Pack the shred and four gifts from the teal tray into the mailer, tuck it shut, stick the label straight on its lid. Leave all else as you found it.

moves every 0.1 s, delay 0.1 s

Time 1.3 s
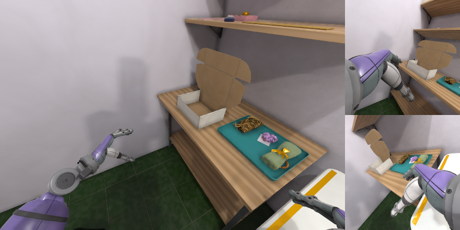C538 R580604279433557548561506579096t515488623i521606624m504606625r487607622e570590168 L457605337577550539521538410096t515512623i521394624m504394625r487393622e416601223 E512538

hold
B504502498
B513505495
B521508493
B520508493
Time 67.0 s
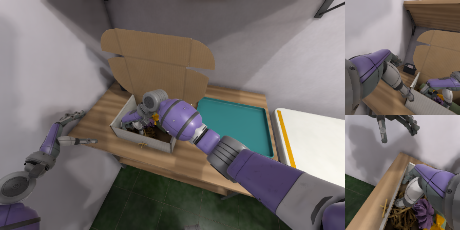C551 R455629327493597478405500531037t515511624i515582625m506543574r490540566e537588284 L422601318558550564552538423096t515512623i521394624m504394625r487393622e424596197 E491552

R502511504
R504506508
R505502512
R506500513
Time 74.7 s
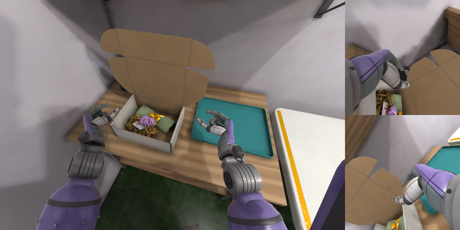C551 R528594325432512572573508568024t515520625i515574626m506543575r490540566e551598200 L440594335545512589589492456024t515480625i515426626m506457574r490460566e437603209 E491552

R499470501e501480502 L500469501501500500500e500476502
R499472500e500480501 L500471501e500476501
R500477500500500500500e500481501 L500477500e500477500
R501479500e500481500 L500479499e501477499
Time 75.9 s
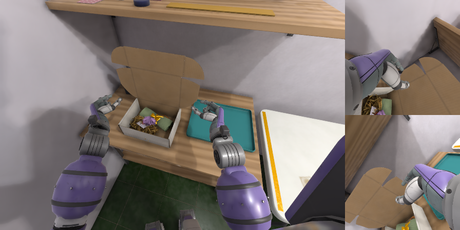C551 R526598342432512572573508568024t515520625i515574626m506543575r490540566e549603217 L438598351545511589589492456024t515480625i515426626m506457574r490460566e435605225 E491552

B500501499
B500505495
R500499500 B501511489
B501516483
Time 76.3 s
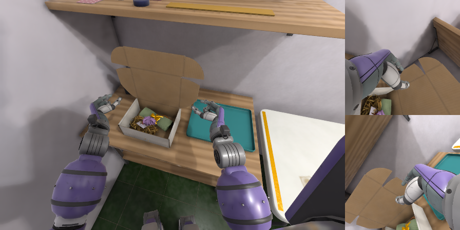C551 R526597342432512572573508568024t515520625i515574626m506543575r490540566e548603217 L438597351545512589589492456024t515480625i515426626m506457574r490460566e434604225 E491552

B501522477
B502526473
B503530469
B503532466
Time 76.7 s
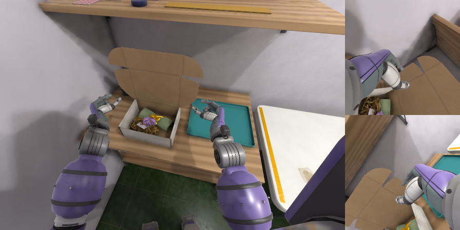C551 R526597342432512572573508568024t515520625i515574626m506543575r490540566e549603217 L438597352545512589589492456024t515480625i515426626m506457574r490460566e435605225 E491552

L499500500 B503535463
B503537461
B503538460
B503538459
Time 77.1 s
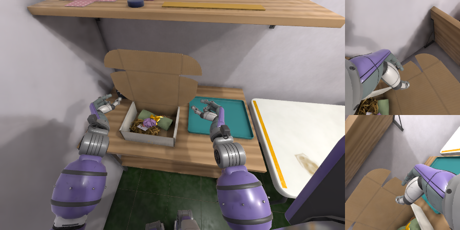C551 R526597342432512572573508568024t515520625i515574626m506543575r490540566e549603217 L438597351545511589589492456024t515480625i515426626m506457574r490460566e435604225 E491552

B503537460
B503535463
B503532467
B502529469
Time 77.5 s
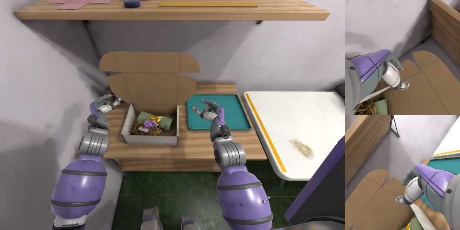C551 R526597342432512572573508568024t515520625i515574626m506543575r490540566e549603217 L438597351545511589589492456024t515480625i515426626m506457574r490460566e435604225 E491552

B502526472
B501521477
B501517483
B501511489
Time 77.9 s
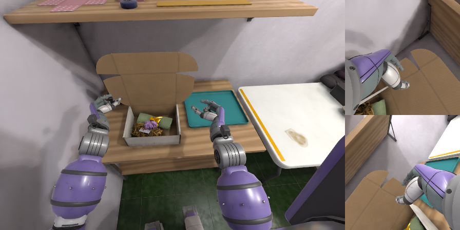C551 R526597342432512572573508568024t515520625i515574626m506543575r490540566e549603217 L438597351545511589589492456024t515480625i515426626m506457574r490460566e435604225 E491552

B501506494
hold
hold
hold
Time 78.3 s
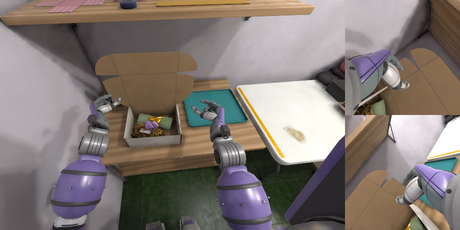C551 R526597342432512572573508568024t515520625i515574626m506543575r490540566e549603217 L438597351545511589589492456024t515480625i515426626m506457574r490460566e435604225 E491552

hold
hold
hold
hold
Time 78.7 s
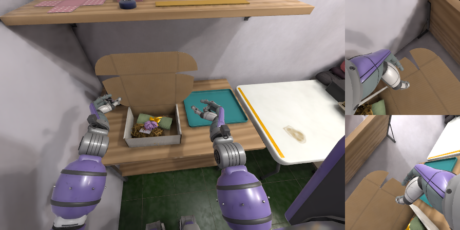C551 R526597342432512572573508568024t515520625i515574626m506543575r490540566e549603217 L438597351545511589589492456024t515480625i515426626m506457574r490460566e435604225 E491552

R501501512499501500500 L491501505499501500500
R502502526497502500500 L481502511497502500500
R503503540495502499500 L469504517495503499500
R503504548494503499500e500507550 L463505522493503499500
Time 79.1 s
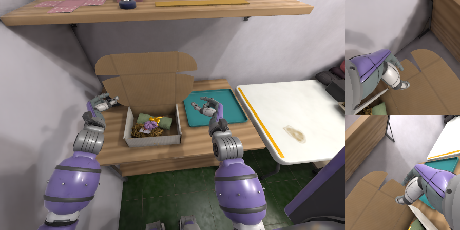C551 R526598349433513573574510566024t515520625i515574626m506543575r490540566e548604222 L433598354547514587588491454024t515480625i515426626m506457574r490460566e430603227 E491552

R504504551494503500500e509503555 L463504525493503499500
R504504552494503500500e515499557 L467503528494503500500
R501503550496502499500e516495554 L478502532496502500500
R497502545497502499500e512492548 L491501535
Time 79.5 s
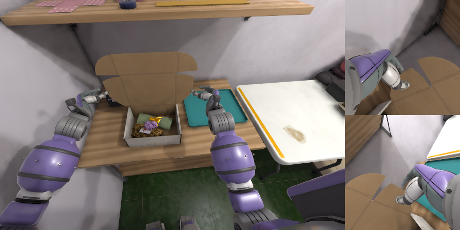C551 R528600370436520574577514563024t515520625i515574626m506543575r490540566e551606244 L419600365550520584586486452024t515480625i515426626m506457574r490460566e412595237 E491552

R492500536e506492539 L503499530
R488500526e501493529 L510499521
R483500514e497495518 L515501511
R481498505e496497509 L516499505
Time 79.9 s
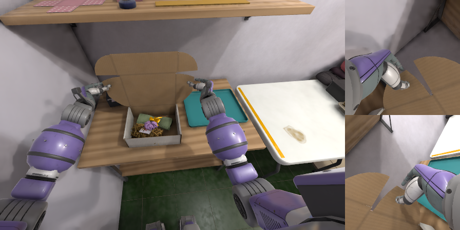C551 R524600384437521574577515562024t515520625i515574626m506543575r490540566e554603261 L420600376551521583586485451024t515480625i515426626m506457574r490460566e413592249 E491552

R487500500e497499503 L511500502
hold
hold
R500499500
Rt500505500i500496500 Lt500495500i500504500
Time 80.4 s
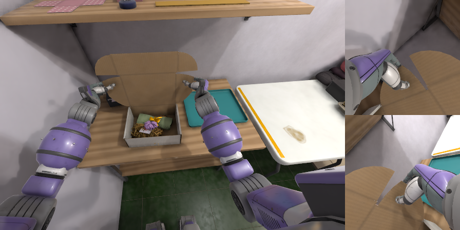C551 R520600385437521574577515562024t515520625i515574626m506543575r490540566e553602264 L424600377551521584586485451024t515480625i515426626m506457574r490460566e416593251 E491552

Rt500507500i500494500 Lt500493500i500506500
Ri500494500 Lt500493500i500506500
Rt500506500i500494500 Lt500494500i500506500
Rt500505500i500494500 Lt500495500i500506500
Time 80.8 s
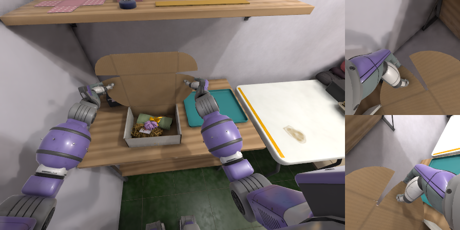C551 R520600385437521574577515562015t515526625i515568626m506543575r490540566e553602264 L424600377551521584586485451014t515473625i515432626m506457574r490460566e416593251 E491552

Rt500505500i500494500 Lt500499499i500502499
Rt500505500i500499500 Lt500495498i500506498m500500499
Rt500503499i500496499 Lt501491497i501509497m500500497r500500497
Rt501506498i501492498m500500498r500500499 Lt501489497i501511497
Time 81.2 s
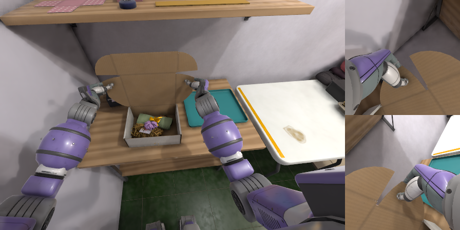C551 R520600385437521574577515562009t515531625i515565626m506543575r490540566e553602264 L424600377551521584586485451009t515470624i515436625m506457574r490460566e416593251 E491552

Rt501509497i502487497m500500497r500500497 Li501508498m500500497r500500497
R499500499t501510497i502488496m500500497 L501499499m500500497r500500497
R498500491500502499500t500509497i501491497m500500497r500500497e500502494 L503499491499498500500m500500497
R497499483499504499500m500500497r500500497e501503488 L506499483498496501500i501505499m500500497r500500497
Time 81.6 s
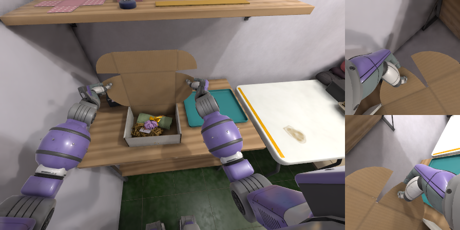C551 R520600384437522574577515561000t516536623i517556624m506544571r490540563e553602263 L424600376551521584586485452000t515463622i516442623m506457569r490460561e416593250 E491552

R495498479498506499500i500496499m500500497r500500497e500504487 L509499480498495502500m500500497r500499497
R491498478498506498500t501506498m500500497r500500497e498504488 L512498480498494502500m500500497
R488500480498506498500m500500497r500501497e496503490 L515499482498494501500t500497500m500500497r500499498
R486498482498505498500i501495499m500500497r500501497e494502494 L517498485498494501500i500503499r500499498
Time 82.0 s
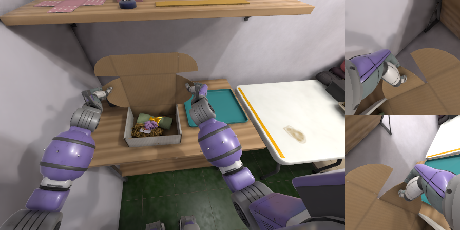C551 R518600375443525578582514555000t515541622i516556624m506544568r490540559e553603258 L427600368544525586590486459000t515461621i517444623m507457566r490459558e421597244 E491552

R482498484498505498500t501501500i501494498m500500497e493501498 L520499487498494502500i500504499m500499498
R480499487498505498500i501493498m500500497r500501498e491500502 L523500490498495502500t501497500i501506499r500499499
R478499490498506498500t501502500m500501498e489498506 L524499494498495501500m500499499r500499499e523506500
R477499493498505499500m500501498r500501499e489498510 L524499497498495501500t501497499i501506498e517503504
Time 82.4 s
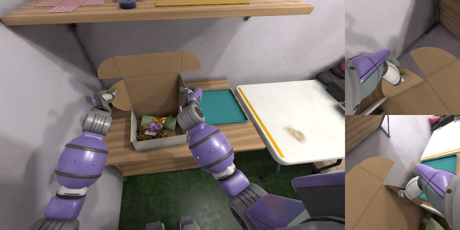C551 R511599369451529582587513548000t516540622i517554624m506544564r490542556e551604257 L435599363536529589593487466000t516459622i517444624m507456563r490458556e430602241 E491552

R476500496498504499500t501505499i501494498e491497513 L524499500498496501500t501496499i501508498e511501507
R476500498498502499500r500501500e492496515 L524500502498497501500t500497499e507500510
R484500500499501499500t500505499e495497510 L515500503t500496499e503499507
Lt500494498
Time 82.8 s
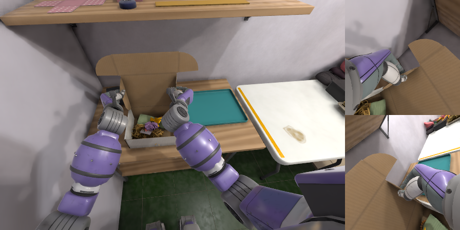C551 R503599368456532584590513542000t516539623i516557625m506545562r490543556e547603262 L443599363530532590595487473000t516460623i517444625m507455563r490457556e435602243 E491552

Li501508497
hold
R498501498 L503501499
R502505490 L504505490500501500500
R505509480 L506509479
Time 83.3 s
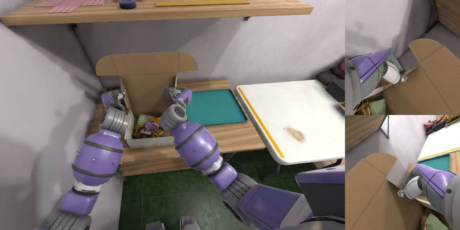C551 R502599368457532585590512541000t516539623i516558625m506545562r490543556e546603262 L444599363529532590596487473000t516460623i516444625m507455563r490457556e436602244 E491552

R505513473 L506514472
R503517471e513505474 L506518470e498504468
R502520472e514504475 L504521471e497503468
R503523473 L503523473e499502469
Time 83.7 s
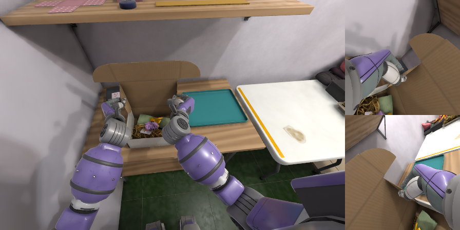C551 R504604358457532584590512542000t515540623i516557624m506545562r490543556e550605253 L445604353529531590596488474000t515460622i516443625m507455563r490457556e436604233 E491552

R504525474 L502526475e500501470
R504527476 L501527476e501499472
R504529479t502505498i501492497 L500530478e502498474
R505530482 L499531481e504498478
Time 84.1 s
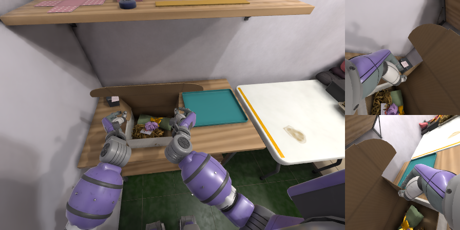C551 R506613347456532584590512542000t515540623i516556624m506545562r490543556e555606243 L445613342529532590596488473000t515460622i517444624m507455563r490457556e436605220 E491552

R505531485500499500500i501493498 L499532484e506499482
R504532487 L499533486e507500485
R503531490500499501500t502506498 L498531490
R503528492 L498529493500501500500
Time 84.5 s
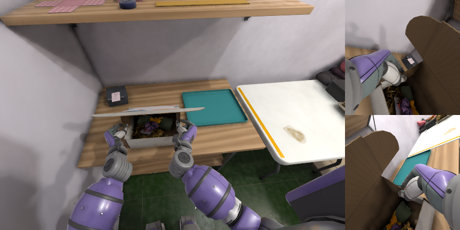C551 R508626340456531584590512543000t515539623i517554624m506545562r490543556e558605237 L445626335530532590595487473000t515460623i517445624m507455563r490457556e439604212 E491552

R502516496500499500500 L499517496t503493498
hold
R500501500
hold
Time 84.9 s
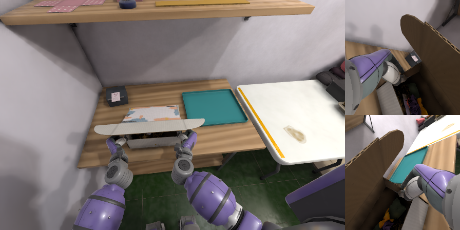C551 R509634338455531584589513544000t515539623i517554624m506545562r490543556e559605235 L444634332531531590595487472000t516460623i517446624m507455563r490457556e442604210 E491552

Rt502505499i501496499
Rt500502500i500499500
Rt500499500i500501500
Rt500499500
Rt500498500i500501500
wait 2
Re505499507
Re510498513
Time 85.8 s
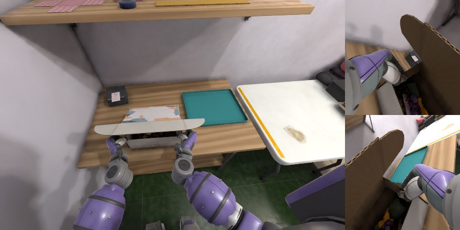C551 R508634338455531583589513544000t515537623i517556624m506545562r490543556e559605235 L444634332531531590595488472000t516460623i517446624m507455563r490457556e442604211 E491552

R500500500i499501499e512498514
R502497493t500493500i498509500m500500502r500499502e509498501
R505494485t500485501i498518500m500497504r500498506e508498487
R510492474499500500500t500480501i499521501m500500505r500497507e515495480
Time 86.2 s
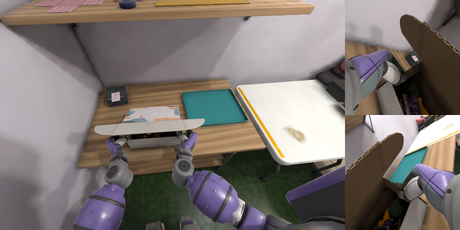C551 R509633336454531583589513544005t515533623i516562624m506545564r490542557e563605239 L444634333531531590595488472000t516460623i517446624m507455563r490457556e442604210 E491552

R515493467t500480501i500519501m500500504r500498506e526492483
R528492475495500502500t500483500i500514501m500500506r500499504e532488479
R543492489491499503500m500500506e530486472
R553491500489499503500m500500505e528484471
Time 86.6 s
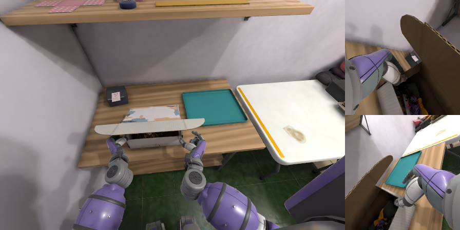C551 R518630325454535581589517543040t515509625i515585625m506543571r490540565e572601231 L444634333531531590595488472000t516460623i517446624m507455563r490457556e442604211 E491552

R554491505489499502500r500500501e527483479
R553485509487499503500e537479497
R551478512485498504500e549473515
R537468517482498505500e548472535
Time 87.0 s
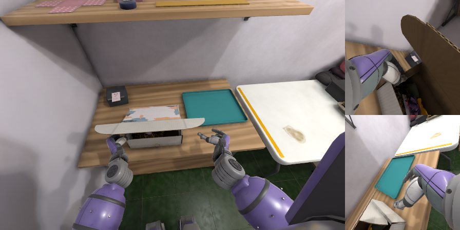C551 R541625328450547573587528541044t515506624i515587626m506544574r490540566e586594223 L444634333531531590595488472000t516460623i517446624m507455563r490457556e442604211 E491552

R522456521480498505500e539474550
R501450521479498505500e520484561
R485454518478498506500e500495567
R468463511479498506500e483502569
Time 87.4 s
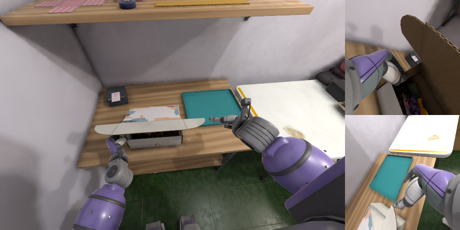C551 R547608335444561556583545533044t515506624i515587626m506544574r490540566e602584242 L444634333531532590595488472000t516460623i517446624m507455563r490457556e441604211 E491552

R455473505480497505500e468507567
R448485500483498504500e456512557
R444491497485498504500e449513548
R445496496487498503500e451508540
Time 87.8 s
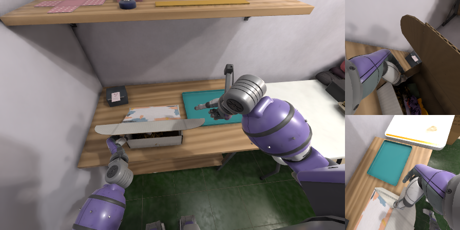C551 R528598335438569537579558521044t515506624i515587626m506544574r490540566e590586268 L444634333531532590595487472000t516460623i517446624m507455563r490457556e442604211 E491552

R447497496488498503500e464495539 Lt502492497i501505498
R457503497491499502500e475492529
R468509498494500502500e480499514
R475515497
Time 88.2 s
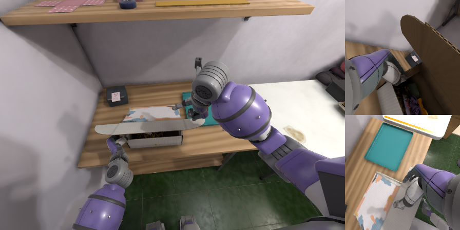C551 R508598333436572525576563514044t515506624i515587626m506544574r490540566e574586283 L444634333531532590595488472000t516460623i517446624m507455563r490457556e442604211 E491552

R480516498
R488511499
R495504500
R500501500
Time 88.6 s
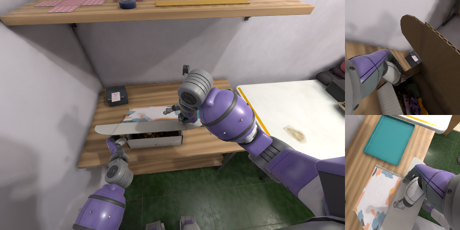C551 R501603333435572524576564513044t515506624i515587626m506544574r490540566e568588284 L445634333531532590595487472000t516460623i517445624m507455563r490457556e442604211 E491552

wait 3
Lt501496498i500503499
Ri500501500 Lt500499500i500501500
Lt500501500i500499500
Lt500501500i500498500
hold
hold
L499498496t500505500i499496500m500500501
